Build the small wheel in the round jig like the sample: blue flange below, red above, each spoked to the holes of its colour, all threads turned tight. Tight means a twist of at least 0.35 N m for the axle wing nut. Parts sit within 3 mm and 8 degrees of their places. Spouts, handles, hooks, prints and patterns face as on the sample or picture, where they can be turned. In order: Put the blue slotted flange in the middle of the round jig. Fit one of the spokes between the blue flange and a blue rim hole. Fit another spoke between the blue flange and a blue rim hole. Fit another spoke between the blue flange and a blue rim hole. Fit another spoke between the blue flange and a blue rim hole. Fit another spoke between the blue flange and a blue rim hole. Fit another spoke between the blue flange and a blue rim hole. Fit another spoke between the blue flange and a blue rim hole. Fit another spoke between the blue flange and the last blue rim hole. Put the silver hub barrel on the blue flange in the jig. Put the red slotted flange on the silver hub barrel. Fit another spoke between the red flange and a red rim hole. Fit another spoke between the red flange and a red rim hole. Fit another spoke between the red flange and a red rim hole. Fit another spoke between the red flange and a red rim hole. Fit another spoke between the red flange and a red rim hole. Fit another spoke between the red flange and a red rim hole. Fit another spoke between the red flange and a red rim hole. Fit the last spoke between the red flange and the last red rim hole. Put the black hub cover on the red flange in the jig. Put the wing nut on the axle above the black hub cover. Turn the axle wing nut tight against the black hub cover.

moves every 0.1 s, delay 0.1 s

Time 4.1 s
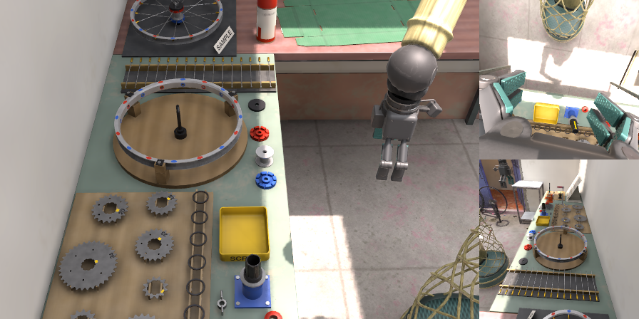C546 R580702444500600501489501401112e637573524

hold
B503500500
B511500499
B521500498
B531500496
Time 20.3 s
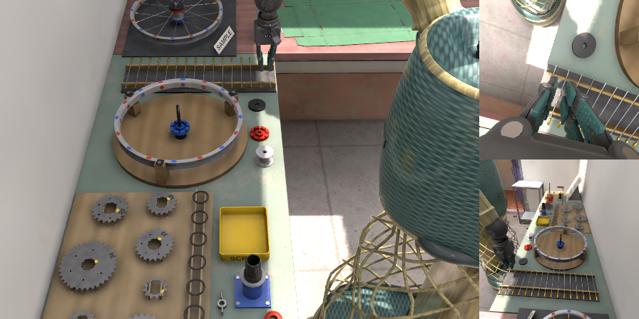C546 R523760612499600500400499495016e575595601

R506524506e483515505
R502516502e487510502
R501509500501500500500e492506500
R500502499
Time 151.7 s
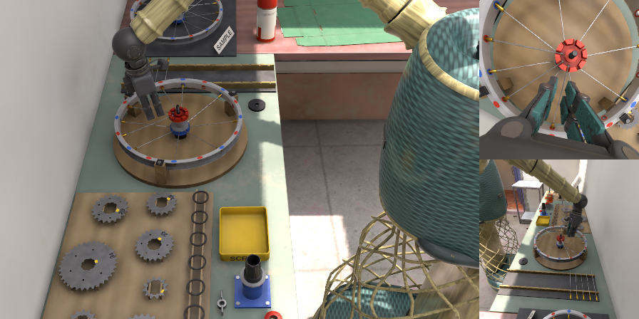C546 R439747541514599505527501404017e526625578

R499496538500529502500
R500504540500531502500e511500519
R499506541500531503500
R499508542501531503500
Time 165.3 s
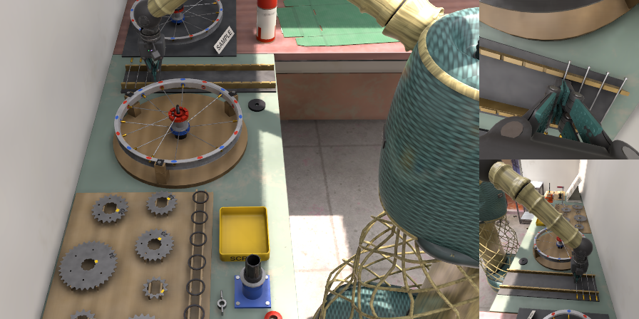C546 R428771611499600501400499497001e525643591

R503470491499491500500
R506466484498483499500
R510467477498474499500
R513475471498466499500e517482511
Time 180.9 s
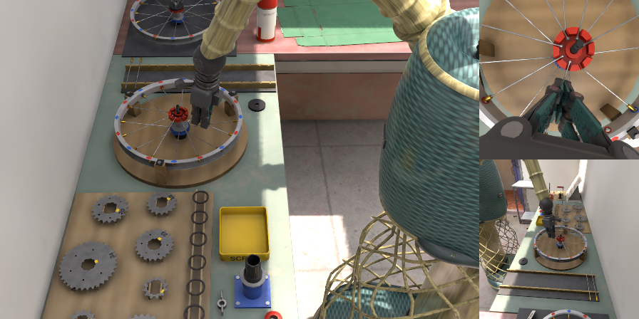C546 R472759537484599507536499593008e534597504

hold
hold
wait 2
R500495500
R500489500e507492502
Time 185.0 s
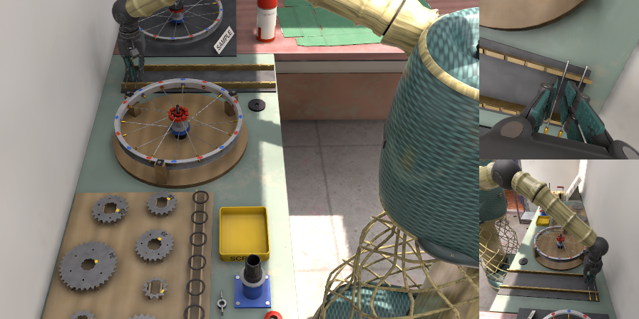C546 R412770610499600501400499498017e513655576

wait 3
R501502500
R501506500
R500507500
R499505500
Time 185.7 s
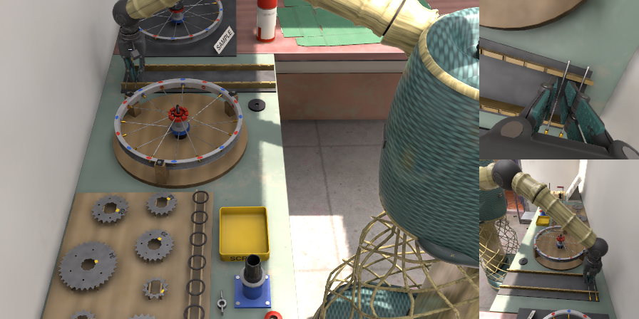C546 R412772610499600501400499498017e513656576

R500502499
hold
hold
R500500500500500500483
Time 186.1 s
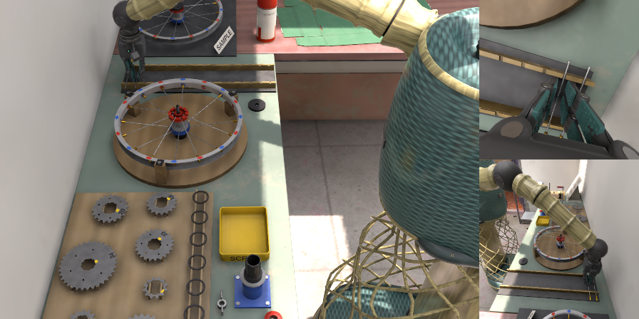C546 R412773610499600501400499498017e513657576

R500500500
hold
hold
hold
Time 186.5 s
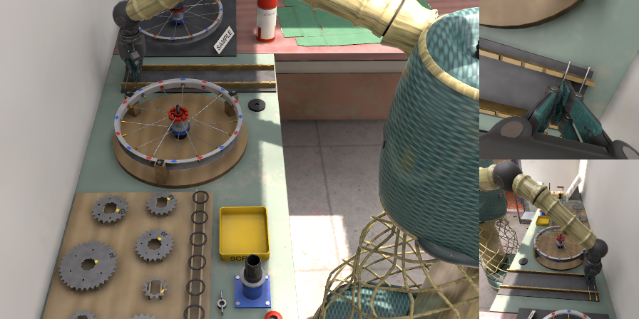C546 R412773610499600501400499498001e513657576

hold
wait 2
R500495499
R501490499
R503481496500501500500
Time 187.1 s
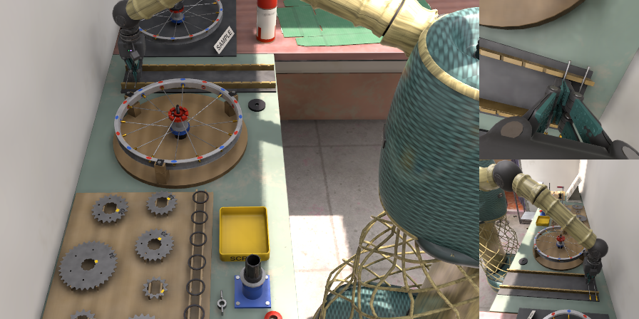C546 R412771610499600501400499498001e513655576

R507474492499504500500
R513470486499508500500
R519472480498511499500
R524478474497515499500
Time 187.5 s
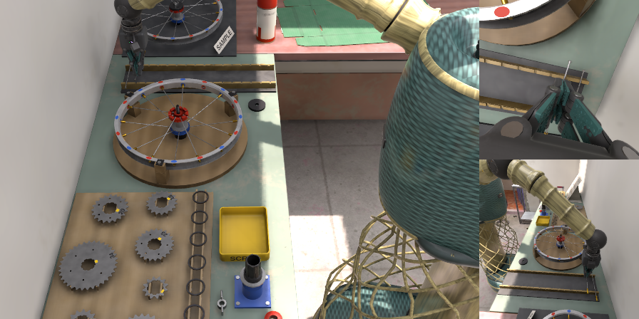C546 R418760605499600499400499509001e517640574

R527485470496518500500
R529489469495518500500e516462493
R529491469495518501500e516465493
R529492469496519501500e515467490
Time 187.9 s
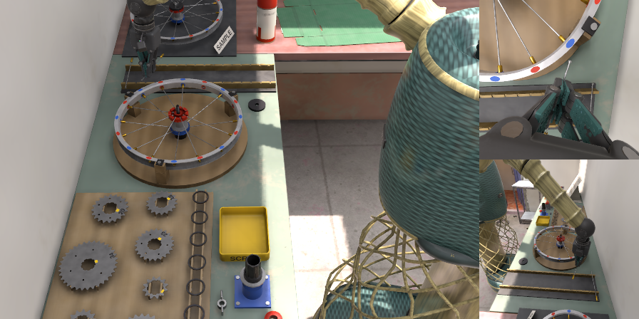C546 R430755592496600494407499536001e524623570

R529493468496519501500
R528492468496518501500
R529492469496518501500
R529492470497518502500
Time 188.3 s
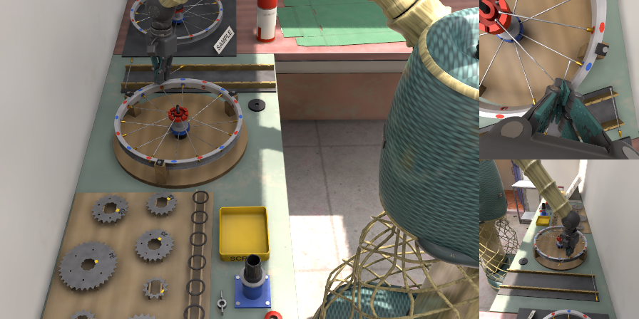C546 R443752579491599490420499561001e530609564

R529492469497519502500
R529492469497519502500
R529493469497518503500
R529493470498518503500
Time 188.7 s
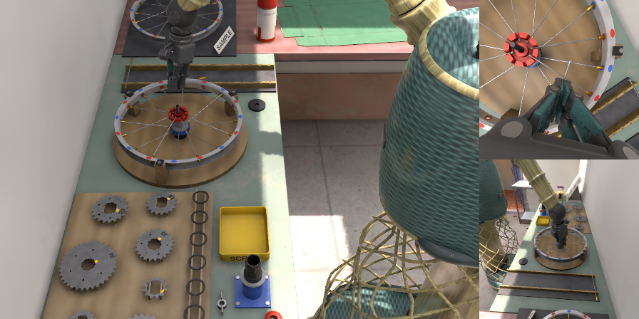C546 R456749566483598489441499581001e538597556

R528494471498518502500
R525501473498516502500
R520508478499513502500
R514513485499509502500
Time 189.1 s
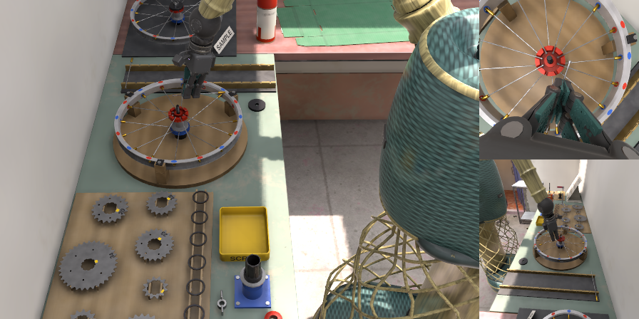C546 R467749554477597492462499593001e542590548

R508515492499505501500
R504513496499503500500
R501508498
hold
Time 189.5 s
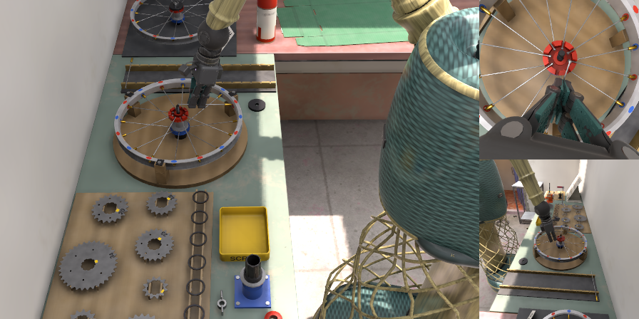C546 R469754552476597492468499595001e540592549

hold
hold
hold
hold
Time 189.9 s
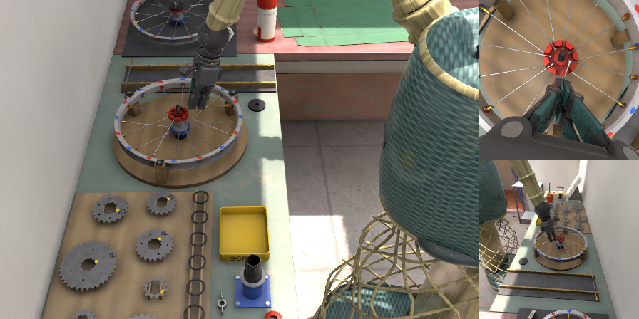C546 R469754552476597492468499595001e540593549

hold
R501501500
R501503500501499499500
R502504500501499498500
R503503499501499499500
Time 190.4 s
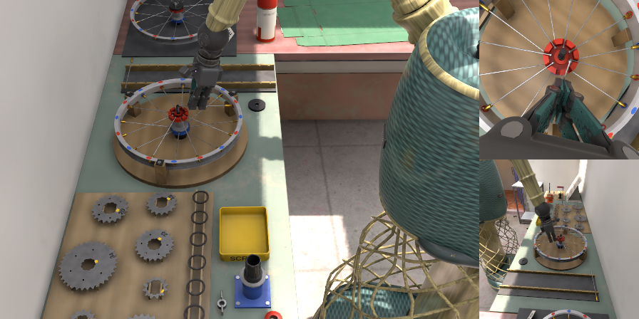C546 R469755552477597493467499594001e539593549

R504501499500498499500
R505501499500497499500
R505501499500497499500
R504502498501497499500
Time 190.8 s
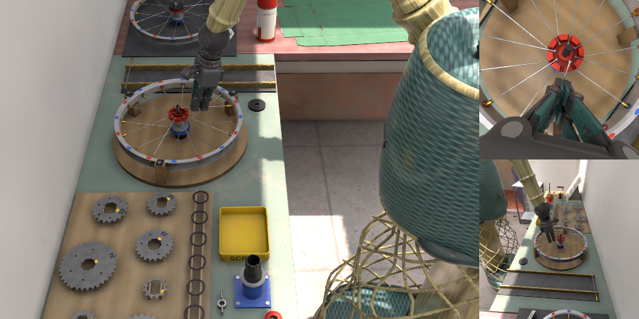C546 R471756552479597492463499593001e539593548

R503502497501497499500
R503503498501497498500
R502504499501498497500e495503493
R500505499501500496500e493504489
